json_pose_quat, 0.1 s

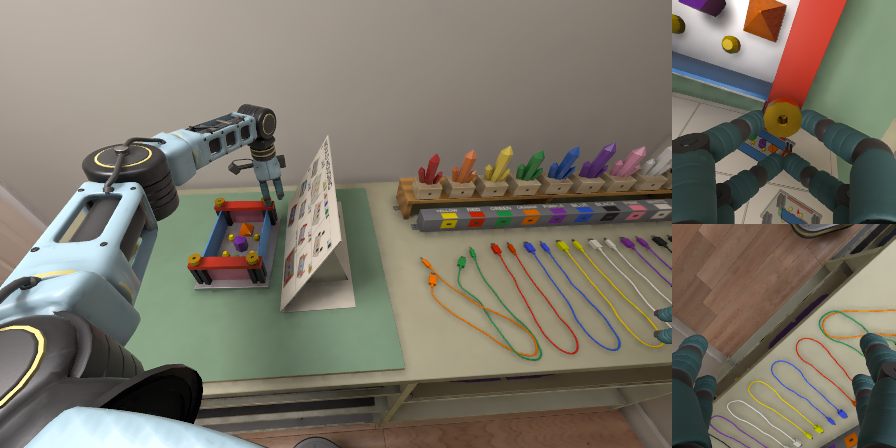R 431 -339 274, 0 0 -100, 24 97 0, 112, tips 19 -66 131, 19 66 131, -19 66 131, -19 -66 131. L 573 463 120, 0 0 -100, 69 72 0, 22, tips 19 18 131, 19 -20 131, -19 -7 127, -19 7 127. Base. Head 27 45. Camera 126 37 602, 63 32 -71, 45 -89 0
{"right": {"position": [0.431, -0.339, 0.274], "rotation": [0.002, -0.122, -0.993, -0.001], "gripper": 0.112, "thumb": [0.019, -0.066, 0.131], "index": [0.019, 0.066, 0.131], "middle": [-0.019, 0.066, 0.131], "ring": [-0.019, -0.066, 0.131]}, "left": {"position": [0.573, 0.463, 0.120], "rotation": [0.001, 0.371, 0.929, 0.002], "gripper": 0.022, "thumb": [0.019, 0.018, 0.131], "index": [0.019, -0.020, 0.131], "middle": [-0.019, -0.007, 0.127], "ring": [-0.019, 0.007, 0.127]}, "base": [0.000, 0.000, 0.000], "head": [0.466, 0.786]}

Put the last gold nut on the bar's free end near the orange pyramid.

{"right": {"rotation": [0.001, -0.122, -0.993, 0.000]}, "left": {"position": [0.564, 0.458, 0.118], "rotation": [0.000, 0.577, 0.816, 0.001], "gripper": 0.007, "thumb": [0.019, 0.006, 0.127], "index": [0.019, -0.003, 0.124], "middle": [-0.019, -0.003, 0.125], "ring": [-0.019, 0.003, 0.125]}}
